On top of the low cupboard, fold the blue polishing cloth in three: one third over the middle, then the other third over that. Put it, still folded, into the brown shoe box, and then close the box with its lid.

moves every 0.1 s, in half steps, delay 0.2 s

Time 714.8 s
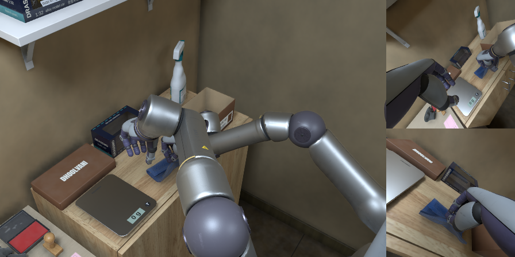C540 R491737485497600503421496562000t517554632i523560637m506561638r488555634 L476676429500600500555500416027t517470637i524427638m506426638r486427634

R468508530500504500500t504526485
R467510535500504500500i498477489r500499500
R469510532500504500500
R473512527
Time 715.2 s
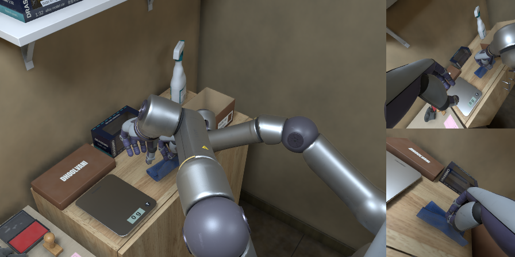C540 R486738490497600502423496564000t517553633i523560637m506560638r488555634 L476676429500600500555500416027t517470637i524427638m506426638r486427634

R481510518t503520490i499482492m500492495r500504501
Rt501497500i500502499m500509500r499514502
Rt499467505i502521501m500527501r497533501
Rt500461505i502526501m500529500r497534499
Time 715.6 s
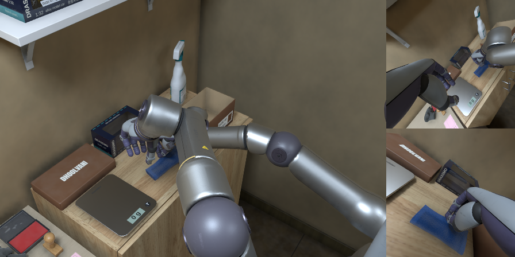C540 R481740494497600502424497564000t517553633i523561638m505561638r488557634 L476676429500600500555500416027t517470637i524427638m505426638r486427634

Rt499463502i502524500r498522498
Rt500481500i501515500m500510499r499509498
Ri501508499
hold
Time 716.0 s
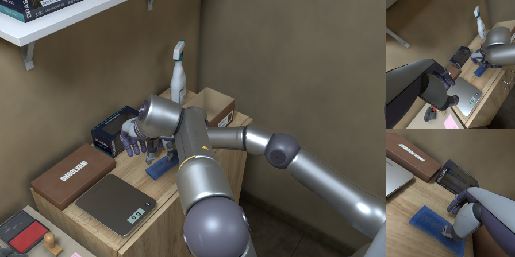C540 R481740495497600502424496565058t517514637i526588638m505590638r485592634 L476676429500600500555500416027t517470637i524427638m506426638r486427634

Ri500501500
hold
hold
hold
R499492502
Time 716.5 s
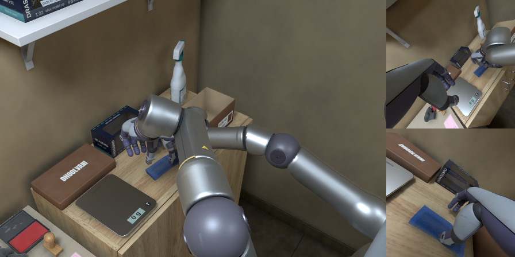C540 R481740494497600502424496565067t517509637i526593638m506593638r484593633 L476676429500600500555500416027t517470637i524427638m506426638r486427634

R497478503503504503500
R501468498503506503500
R511466491500508500500
R518476486495510496500
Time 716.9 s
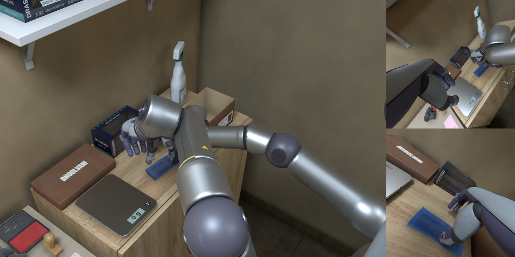C540 R481737495496600504425495566067t517509637i526593638m506593638r484593633 L476676429500600500555500416027t517470637i524427638m506426638r486427634

R520488483494508495500
R515496486495504493500
R507500492
hold
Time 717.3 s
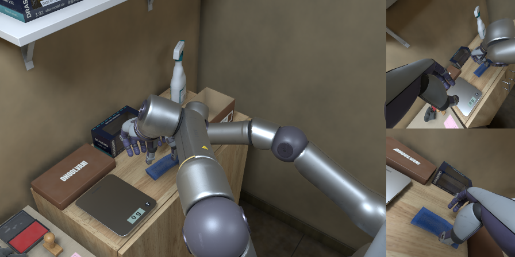C540 R485732492500600500429499571067t517509637i526593638m506593638r484593633 L476676429500600500555500416027t517470637i524427638m506426638r486427634

hold
R502500501
hold
R500506500t500501500m500499500
R497518500t500506500i500497500m500498500
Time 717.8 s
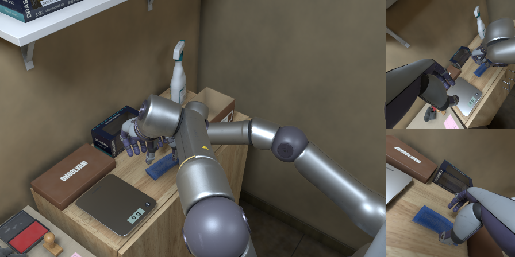C540 R485733491500600500429500570067t517509637i526593638m506593638r484593633 L476676429500600500555500416027t517470637i524427638m505426638r486427634

R494530500500498500500t500501500i500499500m500499500
R493536502499496502500t500506499i500496499m500498499
R494540500499496502500t500498500i500501500m500501500
R497542500
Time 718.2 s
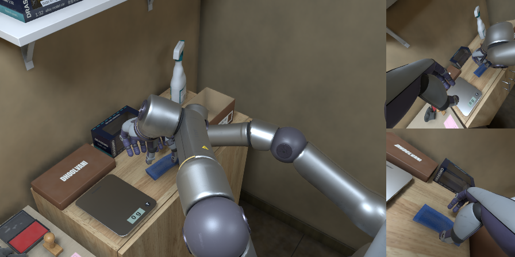C540 R484737491500600500428500570063t517512637i526591638m505592638r484593633 L476676429500600500555500416027t517470637i524427638m505426638r486427634

R500540500
R500534500
R500520500
R500508500
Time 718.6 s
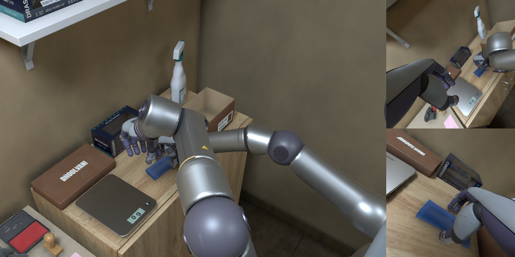C540 R484746491500600500427500569065t517511637i526592638m505592638r484593633 L476676429500600500555500416027t517470637i524427638m505426638r486427634

hold
hold
Rm500499500r500497500
Rt500508499i500496499m500497499
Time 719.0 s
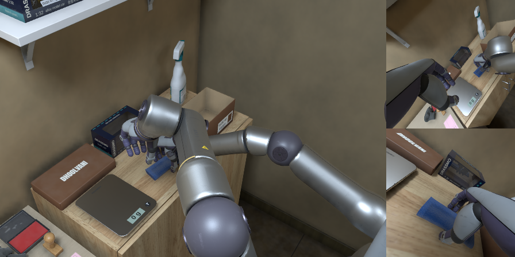C540 R484748491500600500427500569065t517511637i526592638m505592638r484593633 L476676429500600500555500416027t517470637i524427638m506426638r486427634

Rt501519498i499490499m500494499
Rt502530494i499483498m500490498
Rt501521496m500490499r501491500
Rt499488502i500504501m500500501r500496500
Rt498479504
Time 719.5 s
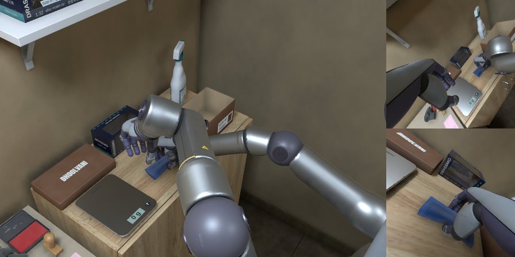C540 R484748491500600500427500569026t518537633i525577637m505582636r485589634 L476676429500600500555500416027t517470637i524427638m505426638r486427634

Rm500505501
hold
Rt500498500
hold
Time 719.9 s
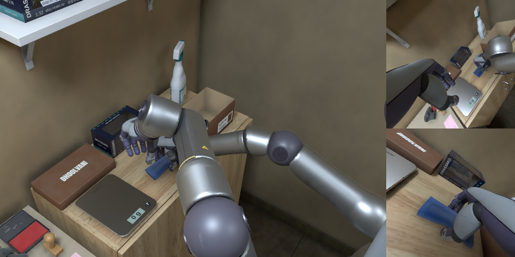C540 R484748491500600500427500569053t516517637i526586638m505586638r485587633 L476676429500600500555500416027t517470637i524427638m506426638r486427634

hold
Rt500502500i500499500r500497500
Rt501508499i500495499m500498500
Rt501516498i499491499m500496500
Rt501522496i499487498m500493499r500496500
Rt502524494i499486497m500491498r501494500
Rt502519494i499487497m500490498r501492500
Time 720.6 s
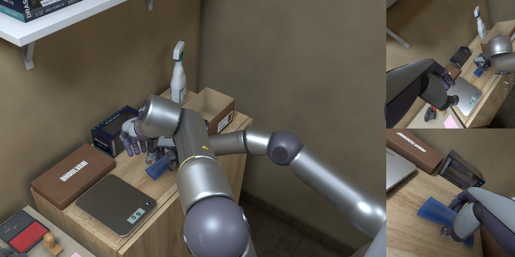C540 R484748491500600500427500569037t517528636i525579637m505584638r485584634 L476676429500600500555500416027t517470637i524427638m506426638r486427634

Rt501510497m500492499r501492500
Rt500500501i500497500m500496500r501494500
Rt500503500i500495500m500497500r500495500
Rt500502500r500496500
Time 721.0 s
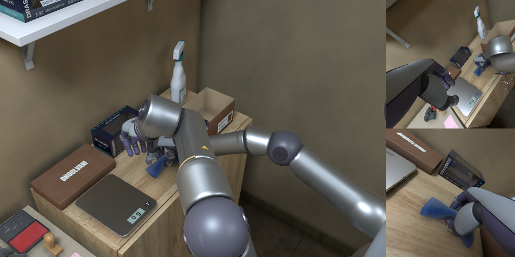C540 R484748491500600500427500569010t518545632i524569636m506573636r486574634 L476676429500600500555500416027t517470637i524427638m505426638r486427634

Rt501511496i499489497m500494499r500496500
Ri499490497
Rt501513496i499489497m500495499r500498500
Rt501512496r500498500
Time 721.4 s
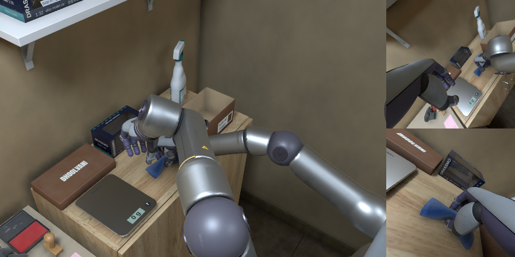C540 R484747491500600500427500569008t518545633i524567636m505570636r487569634 L476676429500600500555500416027t517470637i524427638m505426638r486427634

Rt500510497i499490497r500498500
Rt500506499i499492498m500497500r500497500
Rt499502500i500494499m500498500
Rt499499501i500495499
R500490500t499498501i500496499m500499500r500499500
R500468500t499497501i500497499r500499500
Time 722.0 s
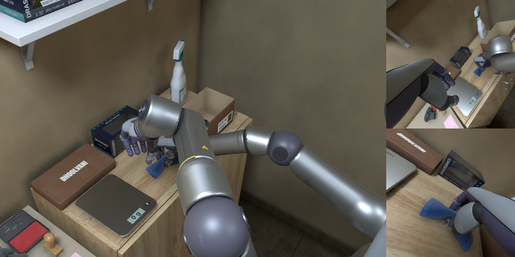C540 R484747491500600500427500569008t518543634i524568638m505569637r487565634 L476676429500600500555500416027t517470637i524427638m505426638r486427634

R500444500502500501500t499497501i500498500
R500430500503500503500i500499500r500499500
R500416500505500504500t500498500
R501402498505500504500t500499501m500500501r500499500
